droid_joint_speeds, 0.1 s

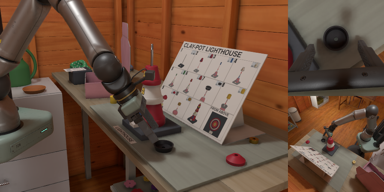R joints -28 30 -41 112 76 31 -83, 627 -6 65, 55 16 -82, 28 -96 -1, 81. Torso joints 448. Base. Camera 838 -707 392, -31 91 -29, 95 33 1

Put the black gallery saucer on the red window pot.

[0.09, 0.17, 0.11, -0.11, 0.15, -0.01, -0.08, 0.27, -0.001, 0.000, 0.000, 0.00]
